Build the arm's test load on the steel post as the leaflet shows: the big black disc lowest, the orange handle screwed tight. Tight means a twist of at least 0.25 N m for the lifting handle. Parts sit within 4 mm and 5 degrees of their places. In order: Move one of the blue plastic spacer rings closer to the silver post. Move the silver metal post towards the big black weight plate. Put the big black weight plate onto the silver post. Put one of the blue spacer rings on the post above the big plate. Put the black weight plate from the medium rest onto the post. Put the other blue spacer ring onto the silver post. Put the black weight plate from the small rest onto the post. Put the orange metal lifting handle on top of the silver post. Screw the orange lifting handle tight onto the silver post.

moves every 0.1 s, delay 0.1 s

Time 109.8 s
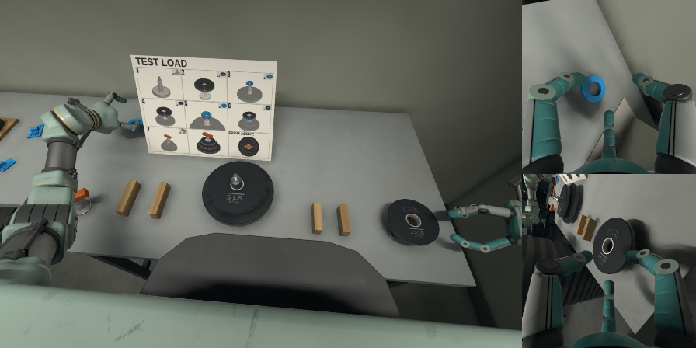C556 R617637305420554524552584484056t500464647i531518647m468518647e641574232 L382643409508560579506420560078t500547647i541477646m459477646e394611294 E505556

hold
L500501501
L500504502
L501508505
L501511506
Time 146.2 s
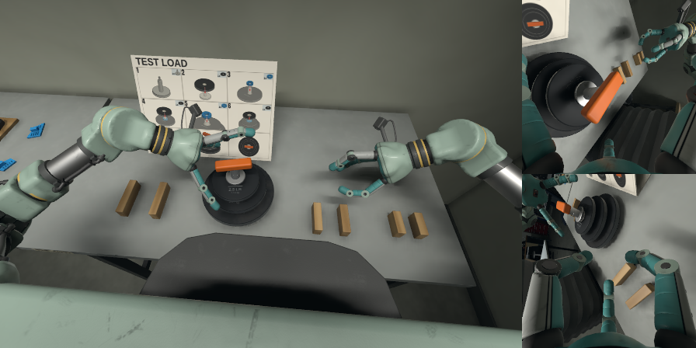C556 R548623331418557508557582495055t500464647i531518647m469518647e629593264 L482616337582557507557418505142t500609627i595445629m404445629e380598290 E505556

L502459496497500501500
L506457493493500503500
L510461490489500504500
L515471486484500507500
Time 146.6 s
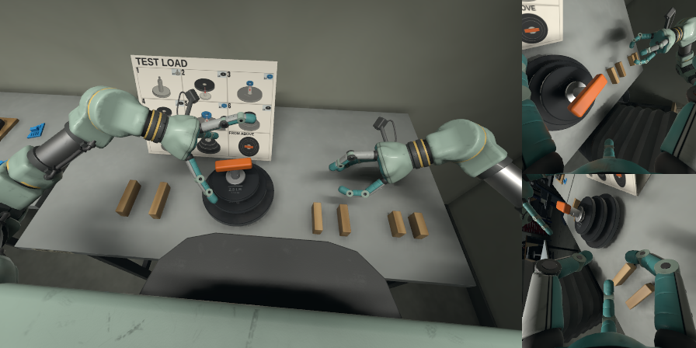C556 R548623331418557508557582495055t500464647i531518647m469518647e629593264 L483604336581559504559419508142t500609627i595445629m404445629e381592297 E505556

L519480483481501508500
L522487480478501509500
L523490480477501509500
L523491479477500510500
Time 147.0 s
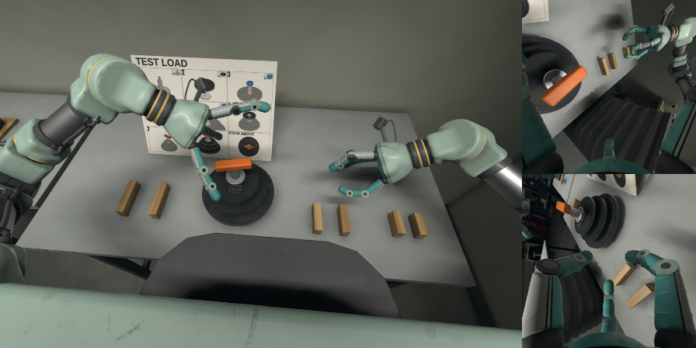C556 R548623331418557508557582495055t500464647i531518647m469518647e629593264 L488598330575566490566429525142t500609627i595445629m404445629e389588308 E505556

L522492479477500510500
L522492479477500510500
L521493480477500509500
L518496481479501508500
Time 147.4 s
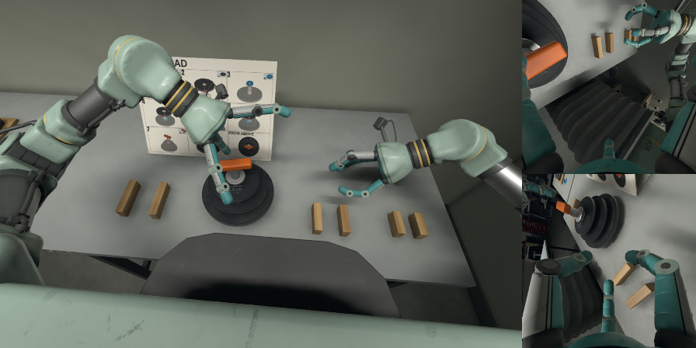C556 R548623331418557508557582495055t500464647i531518647m469518647e629593263 L496596323567569473573446541142t500609627i595445629m404445629e399586316 E505556

L513501484482501507500
L505508487487501505500
L497514491492500504500
L492517493495500502500
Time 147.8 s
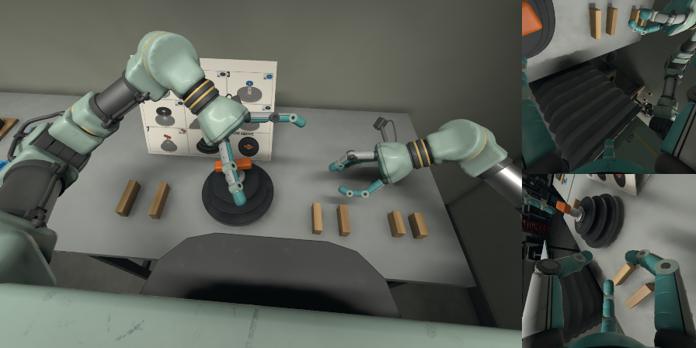C556 R548623331418557508557582495055t500464647i531518647m469518647e629593263 L500596318561568459577460549142t500609627i595445629m404445629e404586319 E505556

L490516496
L489511498
L487506501
L483501507
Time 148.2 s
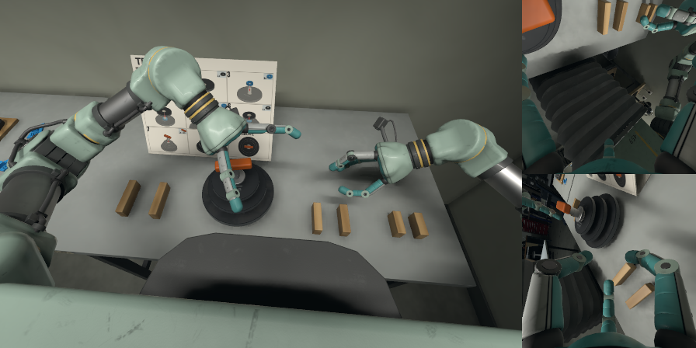C556 R548623331418557508557582495055t500464647i531518647m469518647e629593263 L497602317560567456578463551142t500609627i595445629m404445629e401589316 E505556

L479499514
L480498523
L486499531
L497499535
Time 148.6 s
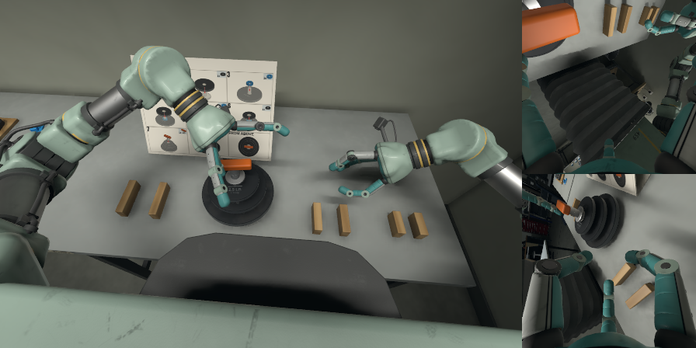C556 R548623331418557508557582495055t500464647i531518647m469518647e629593264 L491602322560567456578463551142t500609627i594445630m404445629e398586315 E505556

L510500535
L523499527i503500498
L533499518e535501518
L537499503
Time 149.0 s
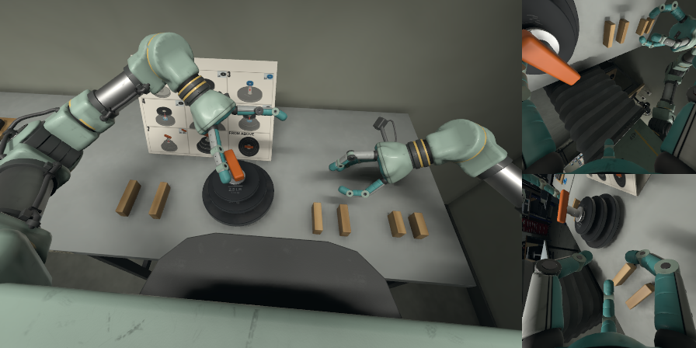C556 R548623331418557508557582495055t500464647i531518647m469518647e629593263 L494602333560567456578464552142t500609627i595444628m404445629e405584320 E505556

L536499489
L529499475i501502500
L519499466
L504499462i499502501
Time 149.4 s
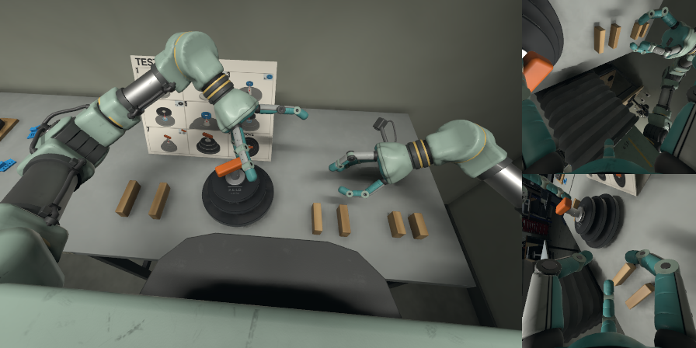C556 R548623331418557508557582495055t500464647i531518647m469518647e629593263 L504602331560567456578464551142t500609627i597444627m404445629e412586322 E505556

L491499462
L477499469i498499501
L467499478
L462499492
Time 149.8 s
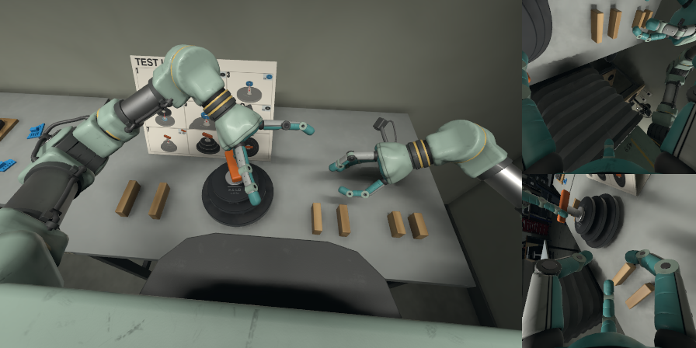C556 R548623331418557508557582495055t500464647i531518647m469518647e628593263 L503602318560567457578463551142t500609627i595448630m404445629e406590318 E505556

L461499506i501496498
L468499521i502496497
L478499531
L493499536i503498497
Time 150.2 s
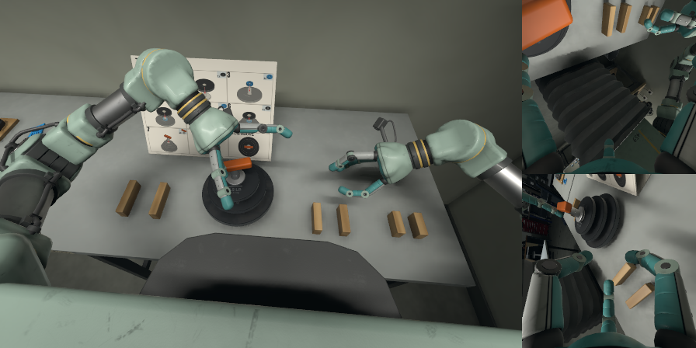C556 R548623331418557508557582495055t500464647i531518647m469518647e629593264 L492602321560567457578463551142t500609627i594444630m404445629e398587315 E505556

L506499536i503499497
L520499529
L531499520
L536499506i502501499
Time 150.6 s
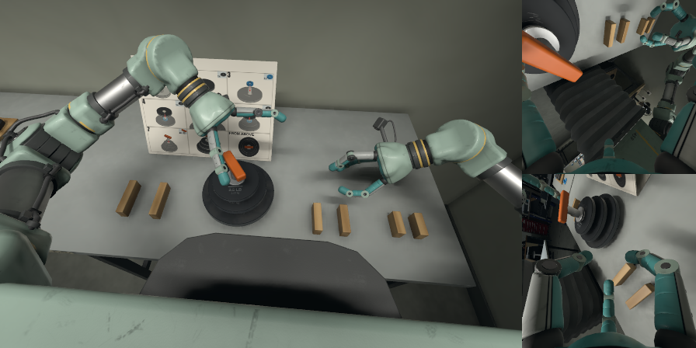C556 R548623331418557508557582495055t500464647i531518647m469518647e629593263 L494603332560567456578464552142t500609627i595443628m404445629e405584320 E505556

L537499493i502502499
L531499479e522513505
L522498468i501502500
L508499462i500501500
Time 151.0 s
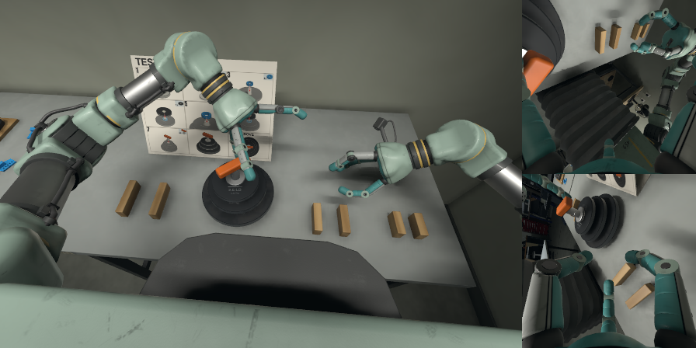C556 R548623331418557508557582495055t500464647i531518647m469518647e629593263 L505603330560567456578464551142t500609627i597445628m404445629e412587322 E505556

L494499461
L480499467
L469499475
L462499490
